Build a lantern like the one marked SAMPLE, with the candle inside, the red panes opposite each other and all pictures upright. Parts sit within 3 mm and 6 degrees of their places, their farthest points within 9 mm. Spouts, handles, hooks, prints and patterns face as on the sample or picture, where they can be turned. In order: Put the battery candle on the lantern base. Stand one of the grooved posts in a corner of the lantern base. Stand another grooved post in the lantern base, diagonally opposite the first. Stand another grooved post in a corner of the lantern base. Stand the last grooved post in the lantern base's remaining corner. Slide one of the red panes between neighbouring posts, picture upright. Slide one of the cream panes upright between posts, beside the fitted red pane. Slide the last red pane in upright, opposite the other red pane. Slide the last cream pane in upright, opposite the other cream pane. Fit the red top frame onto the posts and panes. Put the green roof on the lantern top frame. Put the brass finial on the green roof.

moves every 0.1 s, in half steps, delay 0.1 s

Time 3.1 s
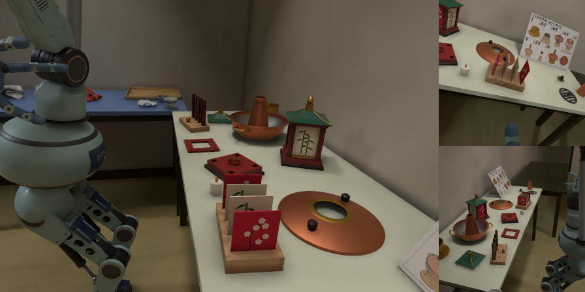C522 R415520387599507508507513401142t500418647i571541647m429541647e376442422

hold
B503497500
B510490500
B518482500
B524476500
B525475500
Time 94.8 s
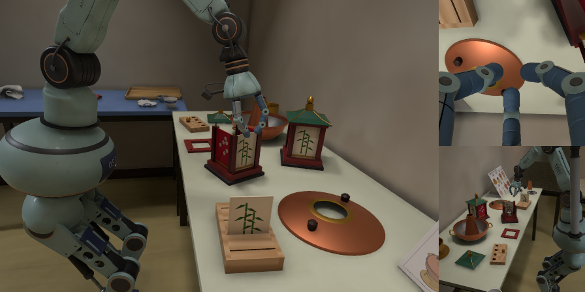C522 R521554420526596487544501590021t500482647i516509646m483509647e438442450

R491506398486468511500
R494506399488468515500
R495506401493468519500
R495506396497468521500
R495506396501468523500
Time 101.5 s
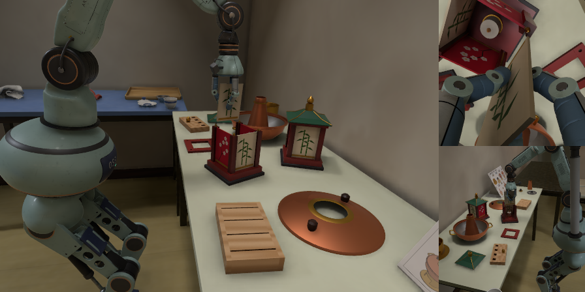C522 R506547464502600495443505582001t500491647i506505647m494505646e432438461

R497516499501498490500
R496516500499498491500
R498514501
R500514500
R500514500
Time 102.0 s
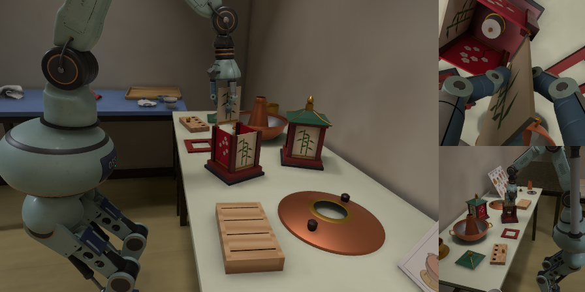C522 R506551464507600495442508581001t500491647i506505647m494505646e431437461

R500508500
hold
R500500500
hold
R500502500
R500518500
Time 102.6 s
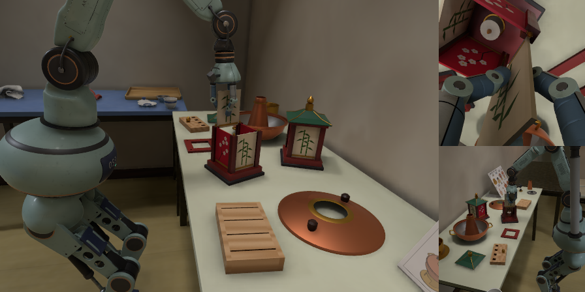C522 R506553464507600495442508581001t500491647i506505647m494505646e432438461

R500538500
R502556499
R500564500500502500500
R501566502
R501566502
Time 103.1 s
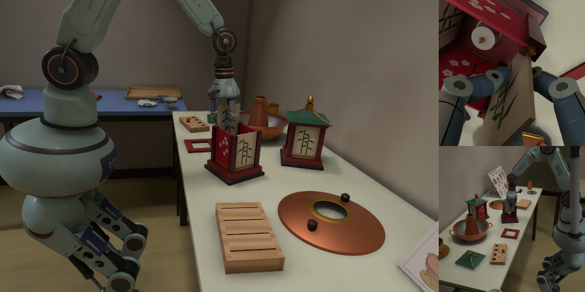C522 R506566464507600495443508582001t500491647i506505647m494505646e439441462

R500562500
R502554499
R502542499
R500528500502500499500
hold
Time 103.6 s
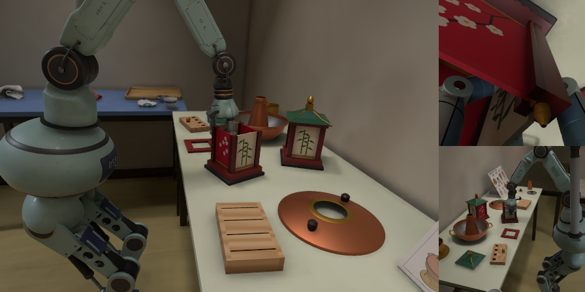C522 R506580464507600495443508582001t500491647i507505647m494505646e449448463

R500504500
hold
hold
R500500500
hold
hold
hold
R500500500
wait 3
Ri493495496m506494496
Rt500504498i497498498m502497498
Rt500499500i501500500m499500500
Rt500497500i503501500m497501500
Rt500496500i505502500m496502500
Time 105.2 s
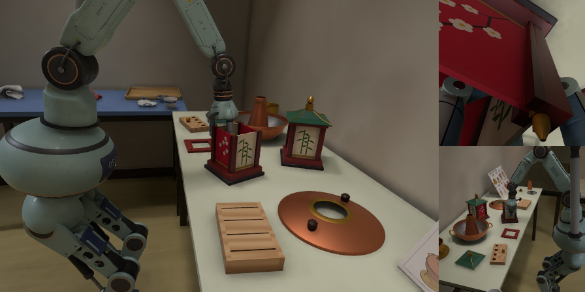C522 R506581464507600496443508582002t500490648i507505647m494505646e449448462

Rt500491499i509504500m491504500
Rt500493499i507503500
Rt500496499i504502500
hold
Rt500501500m499500500
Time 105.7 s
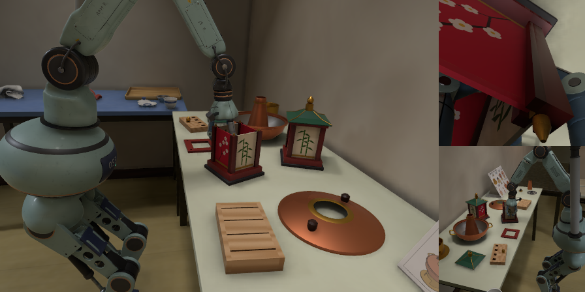C522 R506581464507600496443508582019t500481647i515509646m485509646e449449462

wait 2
R500496500t500499500i502501500m499500500
R500478500t500487500i512507500m488506500
R501456502
R499430503t500490500
R495412503
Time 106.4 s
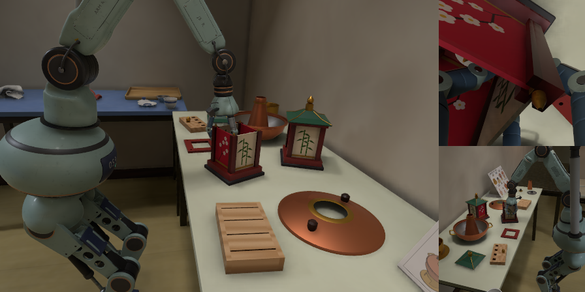C522 R506576464507600496443508582038t500472647i523513646m477513646e446446462

R483420514501500494500
R466444529503502486500
R448486545505502482500
R436524556508502483500
R432542561509504492500
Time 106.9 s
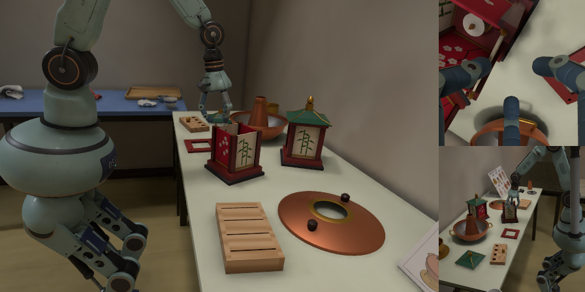C522 R499560470516599498445511582046t500469647i527516647m472515646e428436462

R434544560508504505500
R438550559504504517500
R443556556501502523500
R454570547499502524500
R465580534497502521500
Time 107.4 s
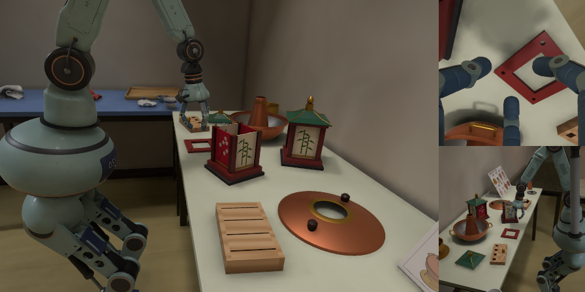C522 R481573487511599501447505585046t500469647i527516647m472515646e430438468

R480574520499502513500
R491558508499500506500
R497530502
hold
R500500500
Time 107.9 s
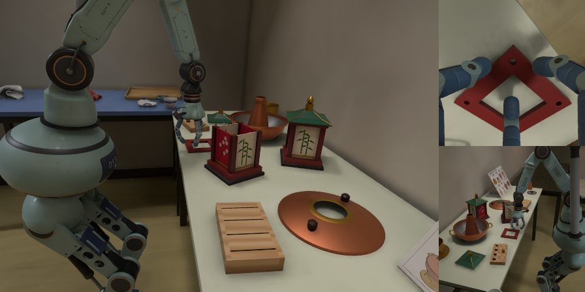C522 R476589492500600499447501585046t500469647i527516647m472515646e445447475

hold
R502502499
R500512500
R498524501
R497526502
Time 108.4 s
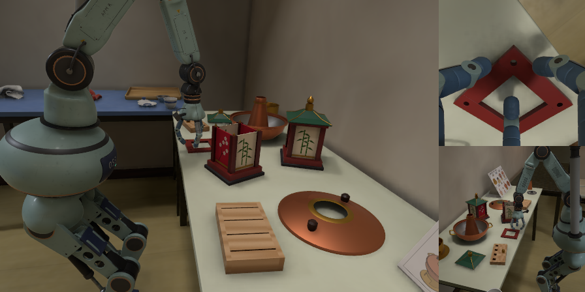C522 R476591492500600499447501585046t500469647i527516647m472515646e446448476

R498522501
R499522498
R500518500
R500510500
hold
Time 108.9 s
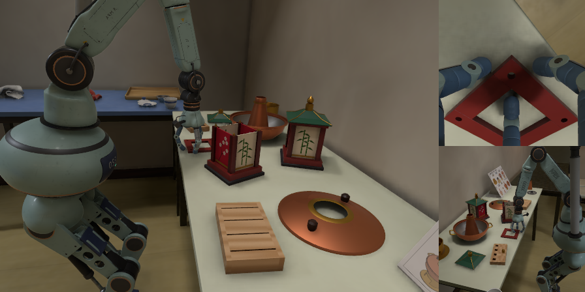C522 R475597492500600499448501585046t500469647i527516647m472515646e450452478

hold
Rt500505500i496498500m504498500
hold
Rt500505500
Rt500505500i496498500m504498500
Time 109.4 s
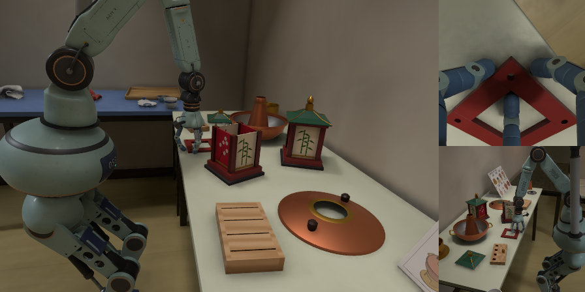C522 R475597492500600499447501585039t500473647i525514646m475514646e450452478

Rt500505500i497498500m504498500
Rt500505500i497498500
Rt500503500i497498500m504498500
Rt500500499i496498500m499500500
Rt500503499i498499499m503498499
Rt500508497i493496497m508495497
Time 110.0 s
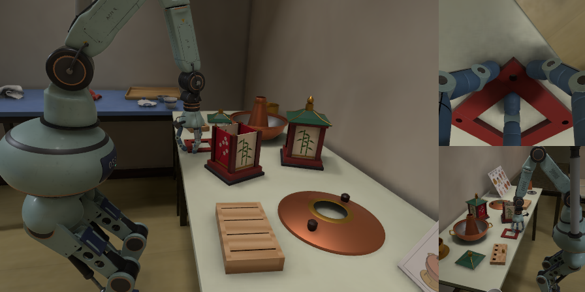C522 R475597492500600499447501585032t500477647i521512647m478512647e450452478

Rt500513495i488493494m514492493
Rt500513494i486492493m516491492
Rt500512495m515491493
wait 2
R500474500m514490493
R500444500
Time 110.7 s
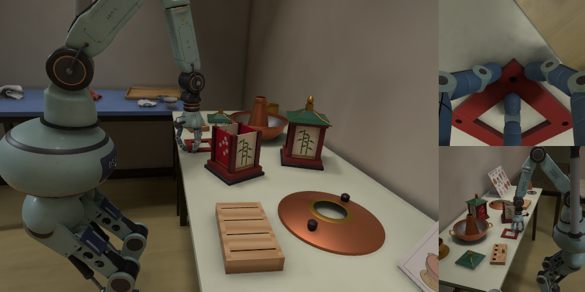C522 R475597492500600499447501585028t500480646i519512645m480512646e451452478

R497416499
R497398499
R500390500502504499500
R504392495503508498500
R515398479505522492500
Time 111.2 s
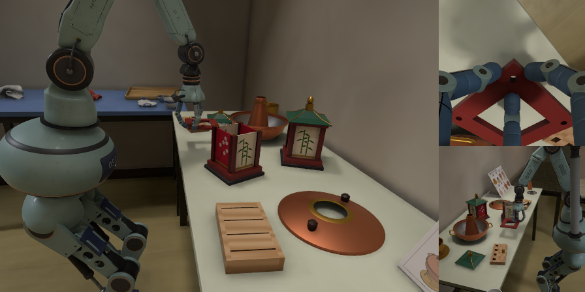C522 R476571492501600500449501586028t500480646i519512645m480512646e432439470

R524408460507538486500
R535432444510556482500
R545460433511568481500
R550482427510574489500i488492495
R554496425507576500500
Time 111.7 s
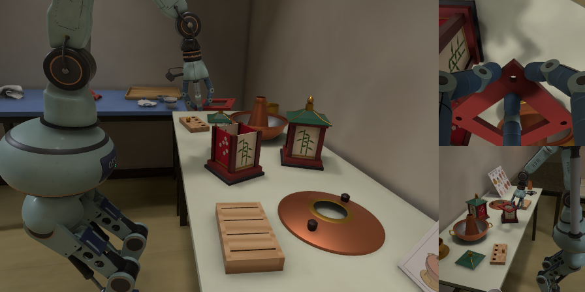C522 R485552478517599504495497600028t500480646i519512645m480512646e413431461

R555502426505576511500
R551506431503572519500
R543506441501562521500
R533504455500546519500
R518502476500526512500
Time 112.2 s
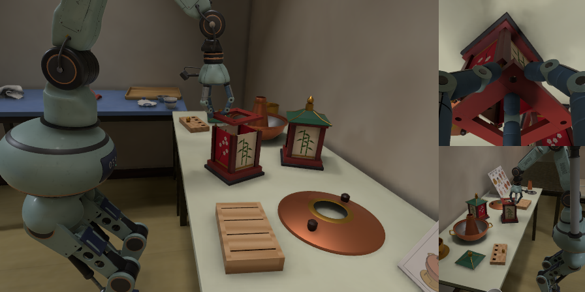C522 R498553460503600500557498582028t500480646i519512646m480512646e426435460

R506500491
hold
hold
R497510499498496497500
R494522499497494495500
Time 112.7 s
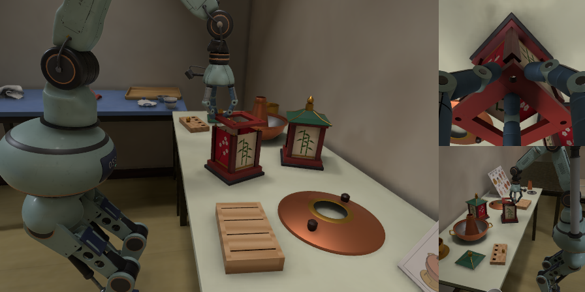C522 R499553458500600499563500578028t500480646i519512646m480512646e430437459

R494522499497496495500
R499520498
R499518498
R499516498
R500510500
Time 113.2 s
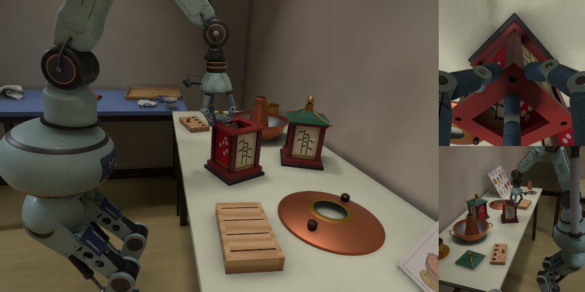C522 R498559457503600498561500579028t500480646i519512646m480512646e432438459

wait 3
Rt500506498i494496498m508495497
Rt500500499i499500500m501500500
Rt500498500i502501500m498501500
Rt500496500i503502500m497502500
Rt500493500i505503500m495503500
Rt500493500i505503500m495503500
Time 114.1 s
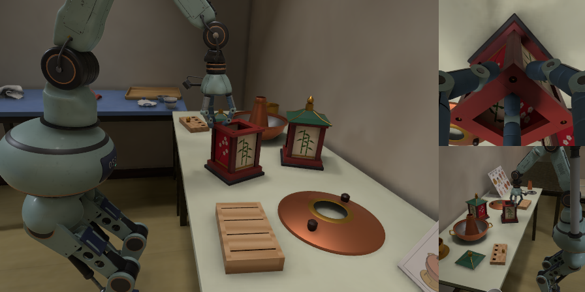C522 R498560457503600498561500579032t500477646i521513646m478513647e432438459

Ri503501500m498501500
hold
hold
hold
R500476500t500502500i498499500m503498499
R500452507502500499500t500506499i493496498m508495498
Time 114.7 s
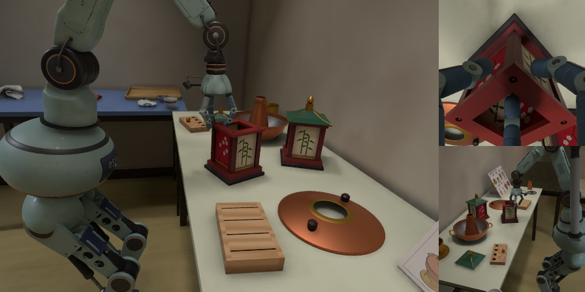C522 R498560457503600498561500579043t500470646i525515646m474515647e432438459

R500444533504506495500t500502499i498498499m503498499
R500450562505512492500t500499501i502501501m498501501
R499476584507516488500t500497501
R499502598510518486500
R500514600513518487500
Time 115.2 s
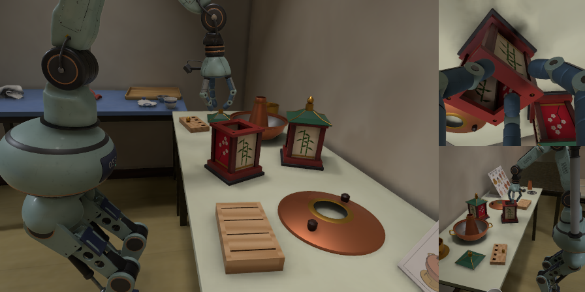C522 R499549469509600500567494574039t500472647i524514646m476514646e423434461

R501518602514520489500
R501518602515520490500
R500518603516518492500
R500516603517518494500
R500516600518518495500
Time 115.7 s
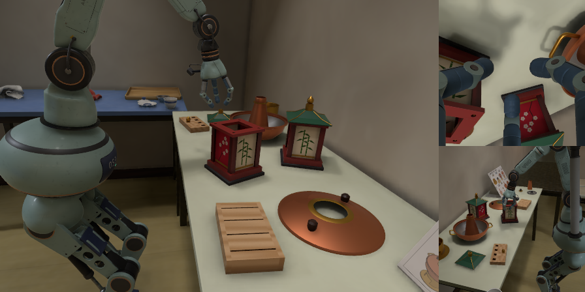C522 R499553498520597509578478559041t500471647i525514647m475515647e425435466

R501516602518518498500
R501518602516518499500
R501518602514518500500
R501516602516518502500
R502516603515518505500
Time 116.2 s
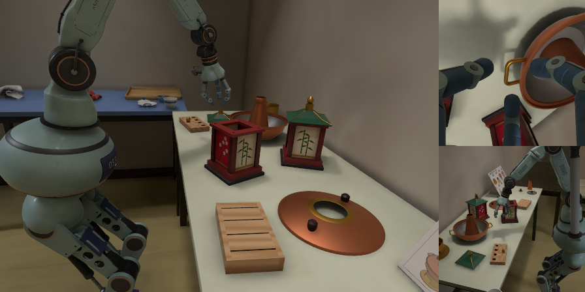C522 R499556523525595518585470542041t500471647i525514647m475515647e431439475

R501516602513518506500
R501516602512516507500
R501516602510516508500
R501516602508518509500
R503516600507518510500
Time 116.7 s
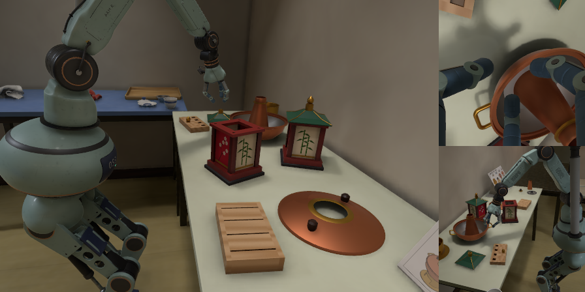C522 R500561554523594524593471522041t500471647i525514647m475515647e438447490

R502516603505518511500
R501516604502518511500
R501516602502518511500
R500518600502518511500
R501528594501516509500
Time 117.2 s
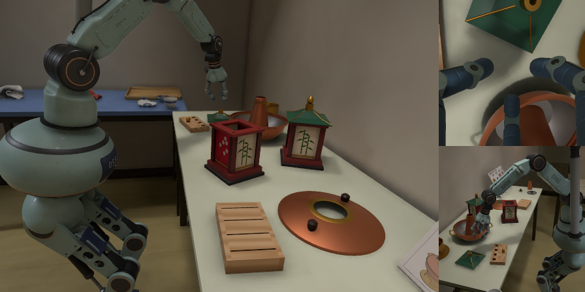C522 R500565582518596523598481504041t500471647i525514647m475515647e444462507

R501542583500514507500
R501552554500510504500
R501550523
R502530506502502499500
hold
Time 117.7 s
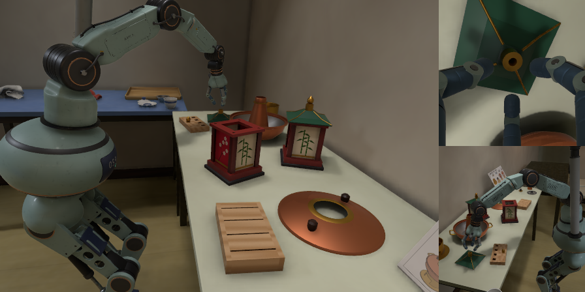C522 R501577600514597520599487493041t500471647i525514647m475515647e447481521

hold
hold
R502520503
R505538508
R508542509
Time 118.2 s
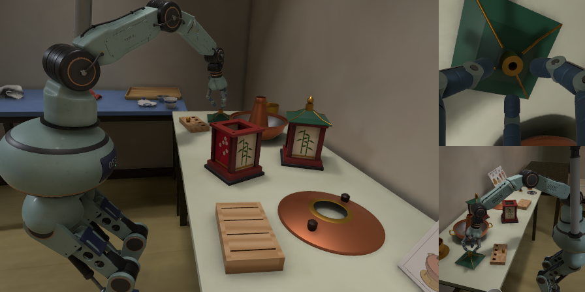C522 R501580601515597521599487492041t500471647i525514647m475515647e447482522

R507536507
R503522505
hold
hold
hold
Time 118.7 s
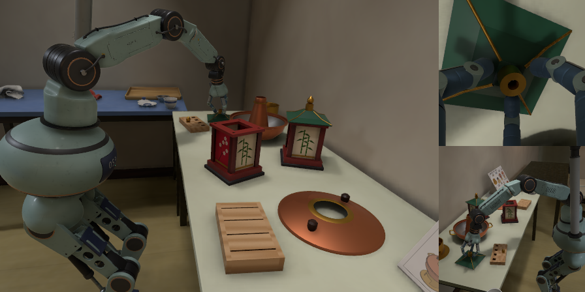C522 R502587602515597521599487492041t500471647i525514647m475515647e449489524

Rt500505500i496497500m504497500
hold
Rt500505500i495497500m505497500
Rt500505500i495498500m505497500
Rt500505500i495498500m505497500
Rt500505500i495497500m505497500
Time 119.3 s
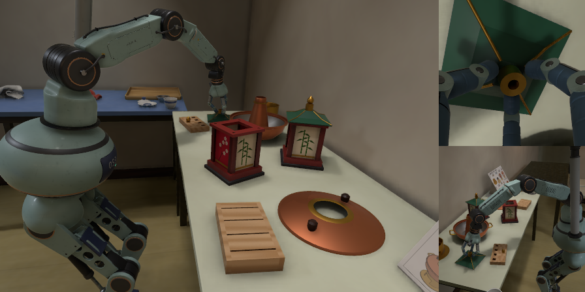C522 R502587602515597521599486492029t500477647i520511647m480511647e449489524

Rt500505500i495497500m505497500
Rt500501499i499499499m502499499
Rt500504498i494497497m507496497
Rt500508496i490494494m511494494
Rt500510495i487492493m514492492
Rt500510496
Rt500506498i491496496m509495496
hold
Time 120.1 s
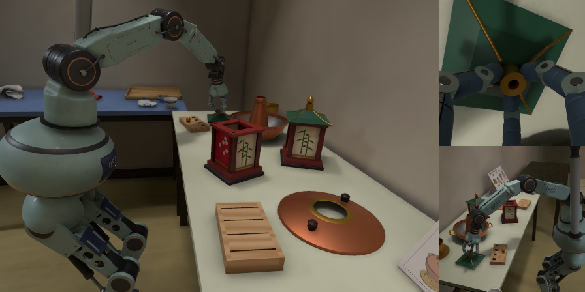C522 R502587602515597521599487492021t500482646i516509646m484509646e449489525

hold
R500474500
R500444500
R499414498
R499396498t500508496i490494495m511494494
R499386498t500509496i489494495m512493494
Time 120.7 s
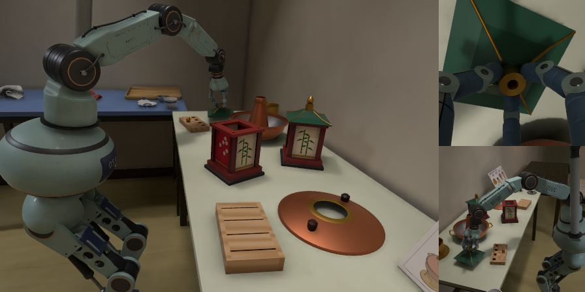C522 R502577602515597521599486492021t500481647i516509646m483509647e447483523

R499388498t500510495i489493494m513493493
R499392498
R500390496i489494494
R500394478501504502500t500509496m513492493
R503406457499508503500
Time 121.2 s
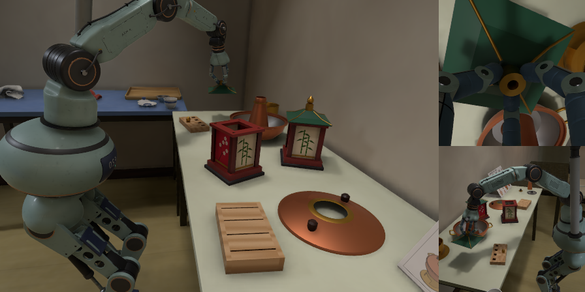C522 R502546602515597521599486492021t500482646i516509646m483509647e444472518

R506426432498514501500
R507448412498518501500
R507472397498520501500
R510492394497522502500
R510500394497522502500
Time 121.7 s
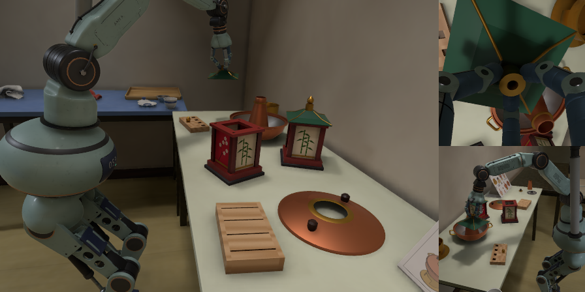C522 R504529582517597518597487479020t500481646i515509646m483509647e440455503

R509502396498522501500
R509502392498522501500
R510502394498522501500
R509502392498522501500
R509502392498522501500
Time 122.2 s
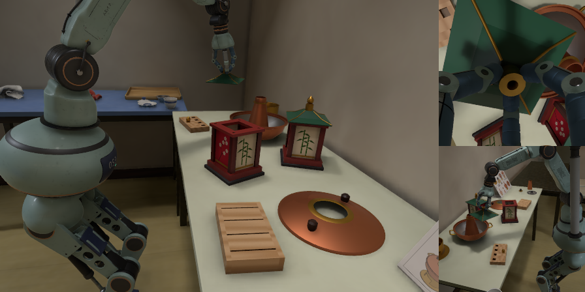C522 R506530552519597514590488459020t500481646i515509646m483509647e434444486

R508500395498522501500
R510500394497522499500
R509502396497520499500
R508502395497522499500
R508502395499522498500
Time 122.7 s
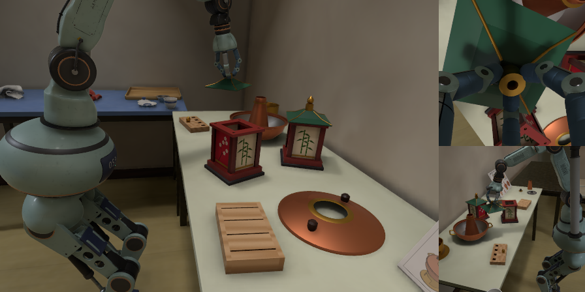C522 R509531522521597509580488441020t500481646i515509646m483509647e428437473

R510502394500522500500
R510502394500522500500
R510502394499522498500
R510500394498522497500
R508500395499522498500i490494495m514493493
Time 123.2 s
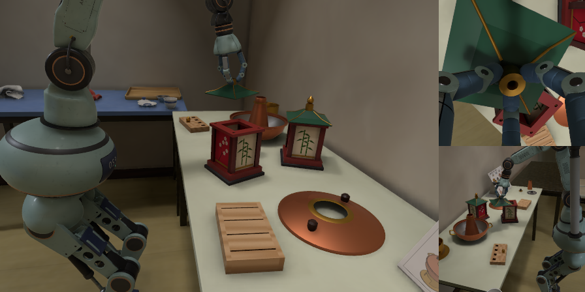C522 R511532493523597505566488426020t500481646i515509646m483509647e422434464

R507502393499522498500
R510504394499522498500
R510516398499520498500
R508528409499518498500
R506542439499512498500
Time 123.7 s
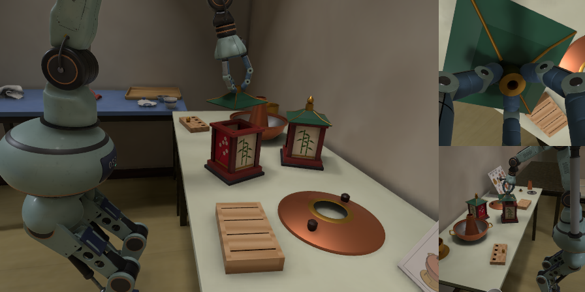C522 R514534464525597500549487414020t500481646i515509646m483509647e421433460

R504550469499506498500
R502532492
R500510500
hold
hold
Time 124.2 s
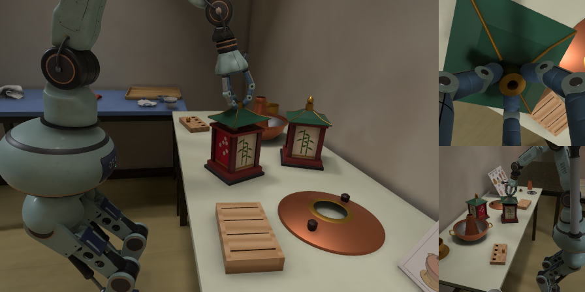C522 R515543455526597499544487411021t500481646i515509646m483509647e425435459

R502508499499500506500
R502518499499498510500
R503520501499496510500
R503514501
R500514500
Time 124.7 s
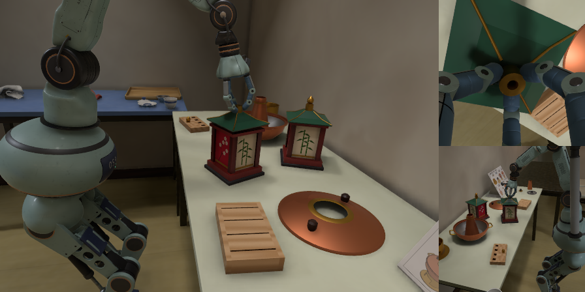C522 R515547455521598498546489412020t500481646i515509646m483509647e429437458

R499512498
R499508498
R500502500
hold
hold
R500498500
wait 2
